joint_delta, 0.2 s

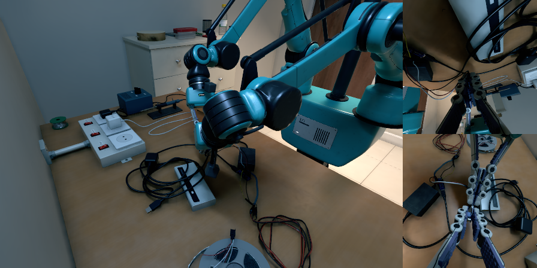R joints 3 39 135 32 76 111, 658 -80 74, 27 51 -82, 88 -47 0, 10. L joints -6 66 110 39 104 -107, 681 -44 78, -31 -59 -75, 88 -47 0, 1. Torso joints 45. Camera 989 329 429, -52 -67 -53, -79 61 1

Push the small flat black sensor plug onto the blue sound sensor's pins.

R500500500500500500495 L500498504500500500499
